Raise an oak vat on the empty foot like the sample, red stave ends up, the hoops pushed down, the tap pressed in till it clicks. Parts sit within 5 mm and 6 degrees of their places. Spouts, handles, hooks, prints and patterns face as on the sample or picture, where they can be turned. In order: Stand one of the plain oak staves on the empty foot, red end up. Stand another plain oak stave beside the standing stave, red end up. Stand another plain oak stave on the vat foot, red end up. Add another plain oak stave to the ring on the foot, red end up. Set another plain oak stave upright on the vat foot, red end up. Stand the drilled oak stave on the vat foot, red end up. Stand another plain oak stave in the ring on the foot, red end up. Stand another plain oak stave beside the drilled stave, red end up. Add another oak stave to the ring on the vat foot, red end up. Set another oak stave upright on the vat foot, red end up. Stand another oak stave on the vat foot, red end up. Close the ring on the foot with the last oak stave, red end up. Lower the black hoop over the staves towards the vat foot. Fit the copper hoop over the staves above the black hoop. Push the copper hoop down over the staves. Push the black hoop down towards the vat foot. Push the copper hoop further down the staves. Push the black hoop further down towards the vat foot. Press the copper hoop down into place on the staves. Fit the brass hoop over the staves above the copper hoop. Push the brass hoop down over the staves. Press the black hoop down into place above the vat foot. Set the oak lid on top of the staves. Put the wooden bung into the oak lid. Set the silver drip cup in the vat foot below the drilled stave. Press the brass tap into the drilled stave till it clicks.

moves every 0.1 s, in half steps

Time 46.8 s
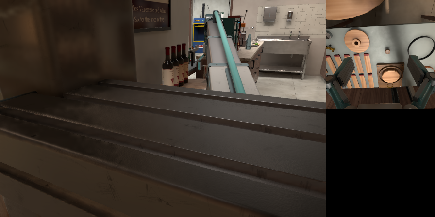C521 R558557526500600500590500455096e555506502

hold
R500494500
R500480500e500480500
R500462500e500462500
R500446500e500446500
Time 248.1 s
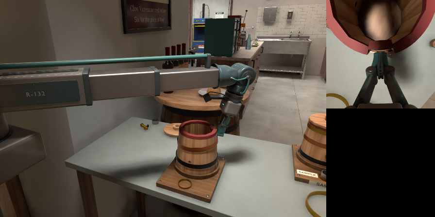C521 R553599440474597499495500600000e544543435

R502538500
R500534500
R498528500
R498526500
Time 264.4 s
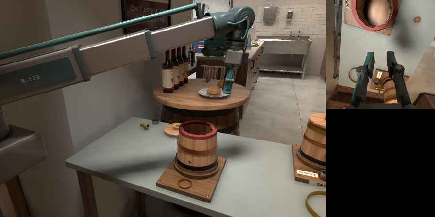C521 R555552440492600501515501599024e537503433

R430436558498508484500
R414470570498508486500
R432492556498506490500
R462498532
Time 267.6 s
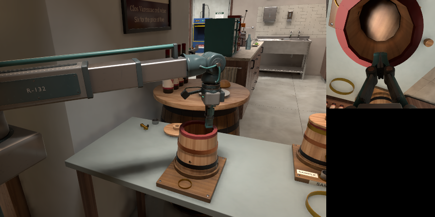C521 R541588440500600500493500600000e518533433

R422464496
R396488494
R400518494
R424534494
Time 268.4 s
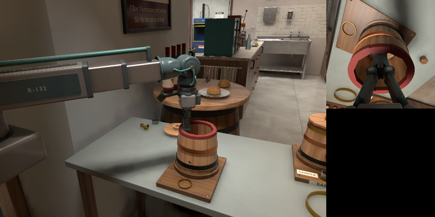C521 R520591439500600500493500600000e497535431

hold
hold
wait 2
R500498500
R502490500
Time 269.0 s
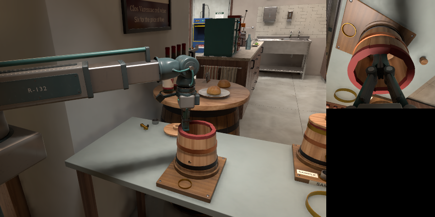C521 R520591439500600500493500600000e496535431

R506476500
R516440500
R530402500500500500524
R548372502
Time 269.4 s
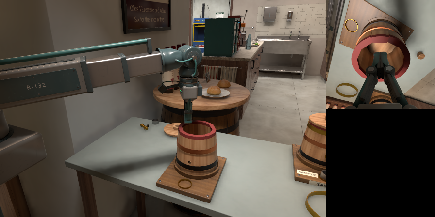C521 R523580439500600500493500600000e498528431

R562356502
R572350504
R574352504
R564372504
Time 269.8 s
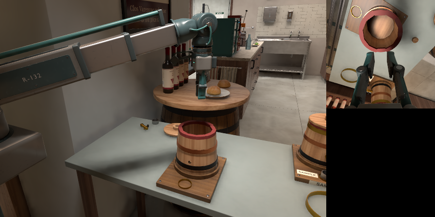C521 R534556439500600500493500600024e509507432

R550398502
R530438500
R516470500
hold
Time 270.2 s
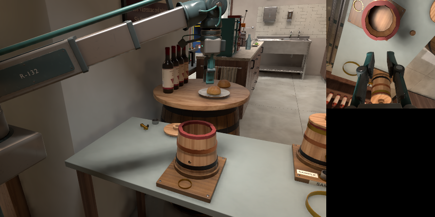C521 R539545439500600500493500600024e516495433

hold
hold
R500516500500500500476
R500538500
R500576502
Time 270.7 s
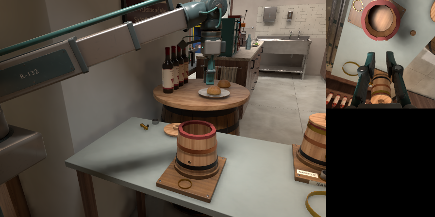C521 R540547439500600500493500600017e516497433

R500610502
R500636502
R498648502
R498644502
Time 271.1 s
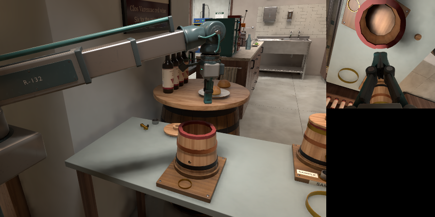C521 R540568440500600500493500600000e516515433

R498632502
R500610500
R504584500
R510552500
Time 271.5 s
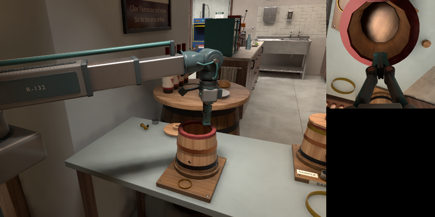C521 R540588440500600500493500600000e516532433

R518526500
R520508502
R518502502
hold
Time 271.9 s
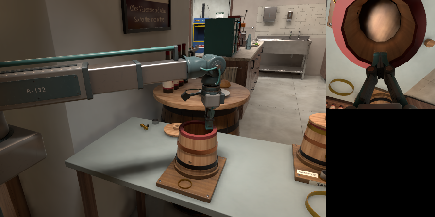C521 R542591440500600500493500600000e518535433

R506500500
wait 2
R502500500
R500498500
R498494500
R496482500
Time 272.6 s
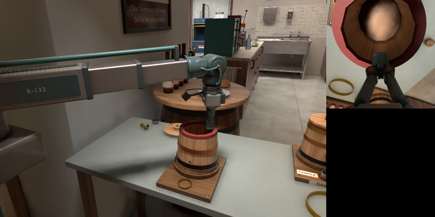C521 R543590440500600500493500600000e518534433

R494448500
R494410498500500500524
R492374498
R490354498
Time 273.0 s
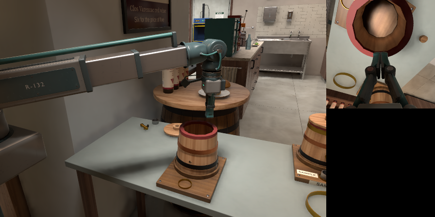C521 R542575440500600500493500600004e518524433

R490344498
R490344498
R492366498
R492396498
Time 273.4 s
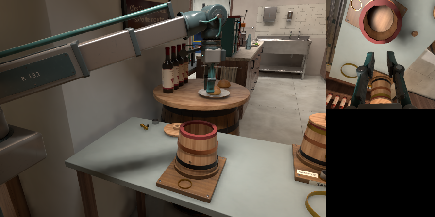C521 R540551440500600500493500600024e517502433

R496438498
R498470500
hold
hold
R500500500
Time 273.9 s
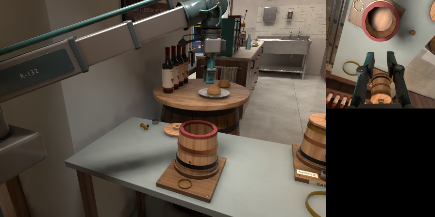C521 R540545439500600500493500600024e516495433

hold
R506506496500504500500
R516518490500514500500
R538540478500532500500
R562564462500554502500
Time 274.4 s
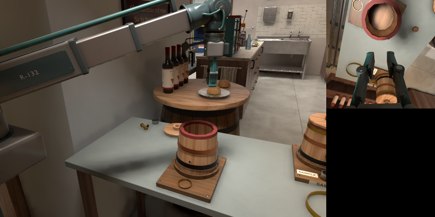C521 R543549437500600500503500600024e519497431

R584586450502574502500
R596598442502586502500
R602604438502590502500
R602606438500592502500
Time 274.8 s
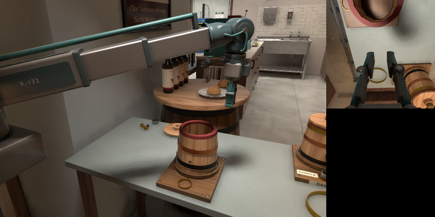C521 R559565428498600502550499587024e533510423

R604608438500592504500
R604608438498594504500
R604608438498594504500
R604608436498594502500
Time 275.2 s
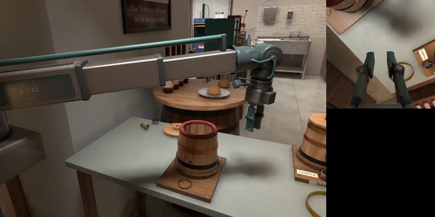C521 R576583418497600502587502549024e551526414

R604608438498592502500
R604608436498592504500
R604606438498592504500
R604606436498594504500
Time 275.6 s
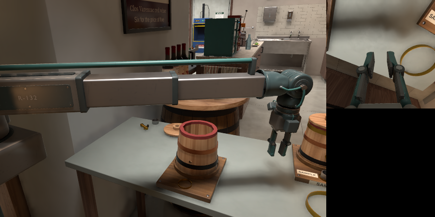C521 R594601407496600503600504497024e569542405

R604606438498594504500
R604606438498594504500
R594598444498584504500
R576582452498570504500
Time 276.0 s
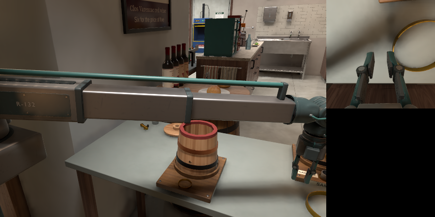C521 R611619397495600505585507448024e587558395

R552556466498548502500
R528530482498526502500
hold
hold
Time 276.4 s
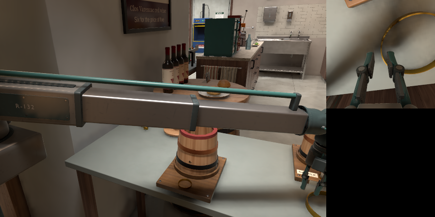C521 R616624394494600505576507435024e594565391

hold
R500504500
R500514502
R500528502
R498540502
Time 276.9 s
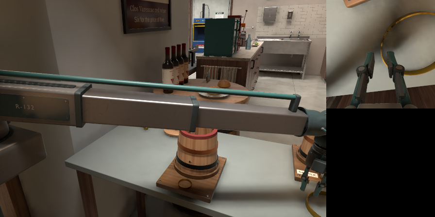C521 R616626394494600504576507435024e594566391

R498542500
R498536500
R500524500
hold
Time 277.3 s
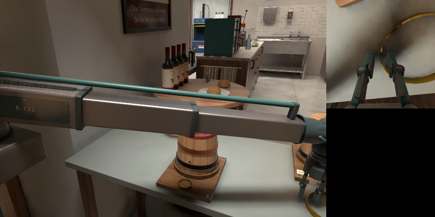C521 R616632394494600504576507435024e594572391

hold
R500500500500500500476
hold
hold
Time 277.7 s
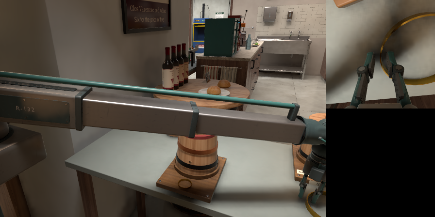C521 R616633394494600504576507435019e594572391

hold
hold
hold
hold
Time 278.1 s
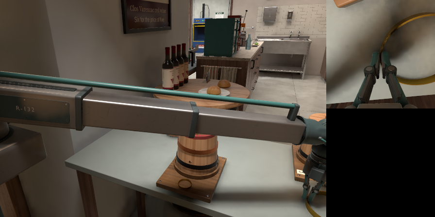C521 R616633394494600504576507435003e594572391

hold
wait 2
R494474504500502498500
R486446510500504498500
R456420532502512500500
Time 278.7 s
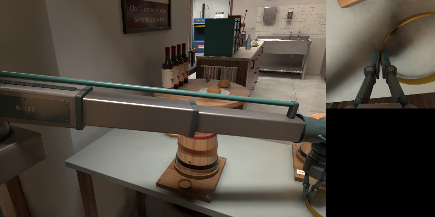C521 R615630395495600505575507434003e593569392

R426408554502520500500
R402406572502528500500
R392404580502530500500
R388406580502532500500
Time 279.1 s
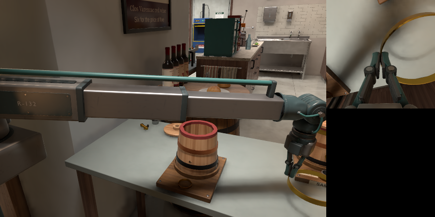C521 R601614405496600506566508425003e579556400

R390406582504532500500
R390408582504532502500
R390406582504530502500
R390408582504530502500
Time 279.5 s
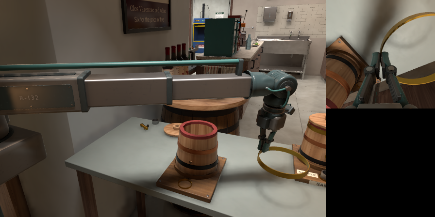C521 R583599418497600509550510414003e559542410

R388410582504530502500
R386420584504532502500
R384430586504532502500
R380448588504532502500
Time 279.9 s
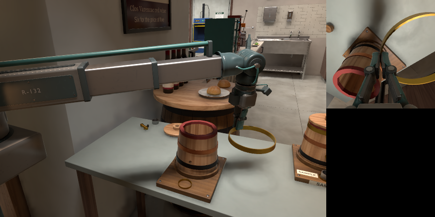C521 R564585432498599512534512407003e540530421

R374466592504530502500
R370482596504530504500
R372492594504530504500
R390498582502526504500
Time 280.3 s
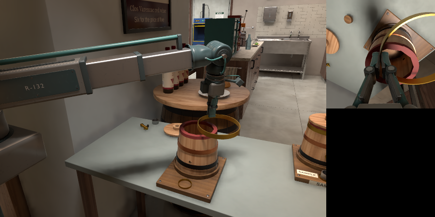C521 R542580448499599514516514402003e519526433

R414500564502520502500
R448500538
hold
hold
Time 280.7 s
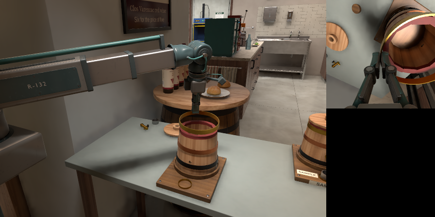C521 R531580456499599515508515401003e508526439

hold
hold
R498504500
R498512500
R500522500498500502500
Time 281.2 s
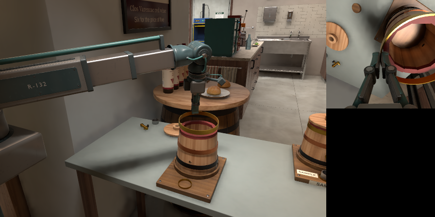C521 R531581456499599516508516402003e508527439

R500528500
R500530500502500502500
R500528500508500500500
R500524500514500500500
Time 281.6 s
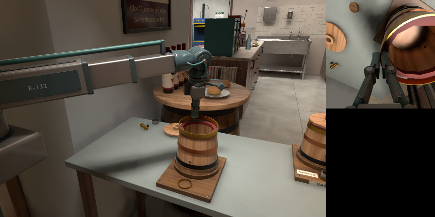C521 R531586456498599516507516402003e508531439

R500520498514500500500
R502514498510500500500
hold
hold
